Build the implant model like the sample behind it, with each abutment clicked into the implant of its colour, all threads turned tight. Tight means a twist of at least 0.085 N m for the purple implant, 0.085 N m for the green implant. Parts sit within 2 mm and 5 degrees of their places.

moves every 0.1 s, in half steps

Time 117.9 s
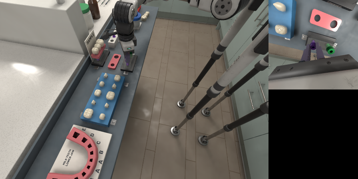C558 R489620373500600500473500596018e527572454

R500500500499618498500
R500500500500618500500e499506498
R499500498500618500500
R499500498500616500500e498490501
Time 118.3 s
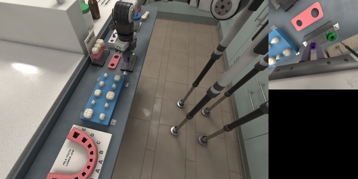C558 R489620373500600500559500581018e527574454

R499500498498616501500e500472504
R499500498498616501500
R499500498500618500500e500498500
R499500498500618500500
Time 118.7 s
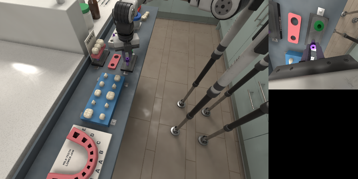C558 R490620373500600500599500514018e527571454

R499500498498618501500e502508499
R499500498498616501500
R499500498498616501500e500506500
R499498498500616500500
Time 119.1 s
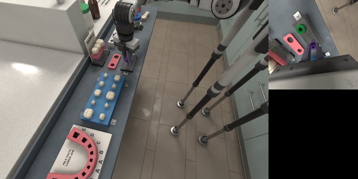C558 R490620373500600500579500438018e528573454

R497498499498618501500
R497498499498618501500e501494502
R497500499498618501500e500472504
R497500499498618501500
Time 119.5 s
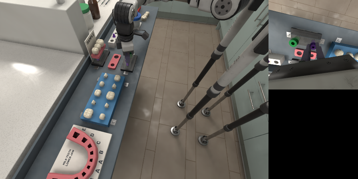C558 R490620373500600501511501401018e527572454

R499500498498618501500e501496502
R499500498499618498490
R501500497499594498490
R501500497500552500491
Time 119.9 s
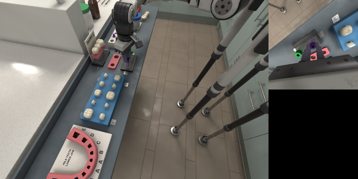C558 R489620373501600500440501420018e527573454

hold
R499500498498504501500
hold
hold
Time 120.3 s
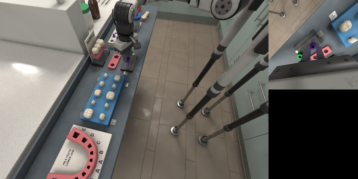C558 R489620373500600500434500425018e527573454

hold
R499500498500500500512
hold
hold
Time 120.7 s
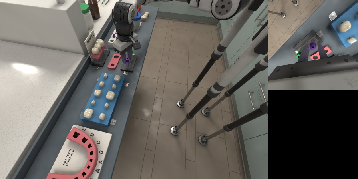C558 R489620373500600500434500425030e527573454

hold
hold
hold
R496478502500494500526
R491458505500484500500e496470502
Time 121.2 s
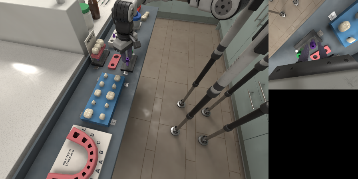C558 R489619373500600500435500424030e527572454

R477458512500452500500e496468500
R467476518500418500500e498478501
R458492523500398500500e501492502
R458498523500392500500e501494502
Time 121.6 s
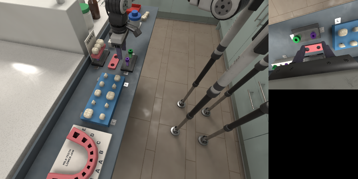C558 R483613376500600500477500403056e527568454

R458502523500392500500e501498502
R460508522501392502500e501500502
R463516520501392502500
R468526520501392502500e499502498
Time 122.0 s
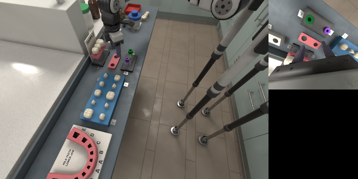C558 R475615380500600500548500413056e527568454

R474536514500392500500e499504498
R481542511500398500500e503512501
R489546506500418500500e503518501
R495542503501444502500
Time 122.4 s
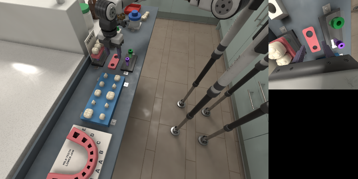C558 R471623383501600500593499462056e527570454

R498528501501472502500
hold
R500502500500498500500
hold
hold
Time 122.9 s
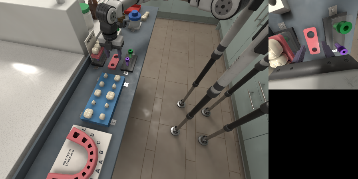C558 R471626383500600500597500475056e527571454

hold
R500516500
R501532502500502500500
R501540502
R500534500
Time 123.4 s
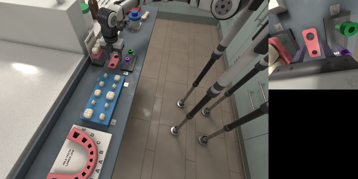C558 R471631383500600500596500474056e528574454

R500522500
hold
hold
hold
R500498500500500500483
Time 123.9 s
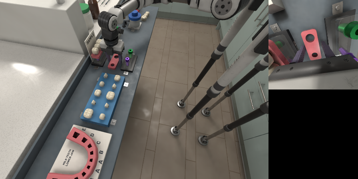C558 R471634383500600500597500474056e528576454

hold
hold
hold
hold
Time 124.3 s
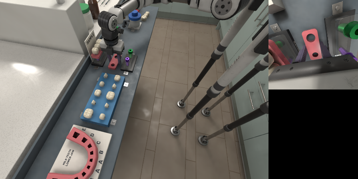C558 R471634383500600500597500474043e528576454

hold
R500490500
R500470500500500500494
R502442499e498466505
R506420499e495454503
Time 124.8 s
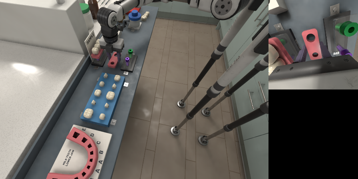C558 R471630383500600500596500474043e527573454

R521414497500498500500e503456510
R545424494500496500500e510466515
R567446493500496500500e518476520
R582476492e525494525
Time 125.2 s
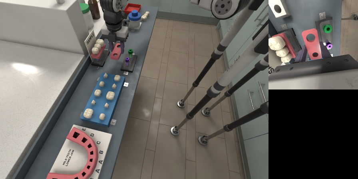C558 R479614382499600500597501476043e529565457

R575500491499498498500e524508523
R557514492e519512517
R534518495
hold
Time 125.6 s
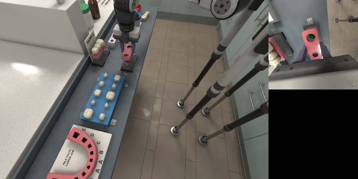C558 R491615381500600500597500476043e533567461

hold
R500500500
hold
R500502500
R500508500500498500500
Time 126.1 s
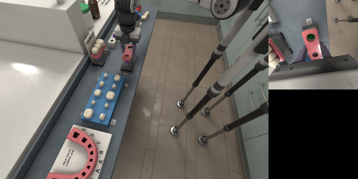C558 R491615381500600500597500476043e533567461

R501516502
R501520502500498500500
R501522502
R500520500500498500500
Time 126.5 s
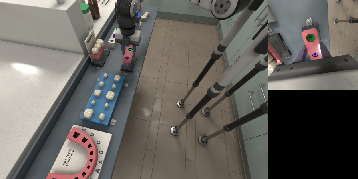C558 R491619381500600500597500478043e534569461

R500518500
hold
hold
R500506500500500500513
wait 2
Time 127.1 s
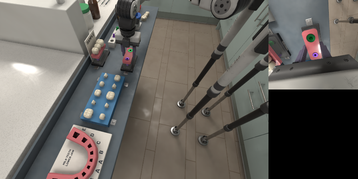C558 R491620381500600500598500478043e534570461

hold
hold
hold
hold
hold
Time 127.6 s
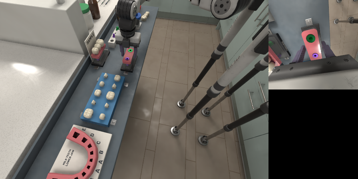C558 R491621381500600500598500478056e534571461

R500472500500500500473
R500446504
R491432530e512460514
R482442560
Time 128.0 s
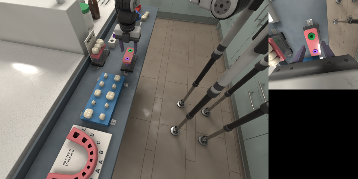C558 R491613383500600500598500478049e534567462

R472464590
R467486607
R462498614
R463500616
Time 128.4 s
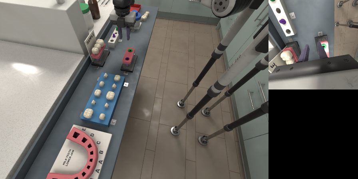C558 R486608400500600499598499478029e544565469

R465500615e545494528
R465498615e540490524
R465498615e536492519
R462500614
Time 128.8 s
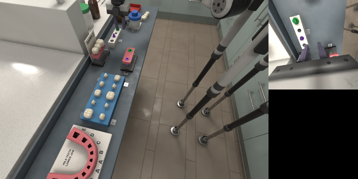C558 R477607426501600499598499478029e553564474

R465520608
R467534598
R477548567
R490550535
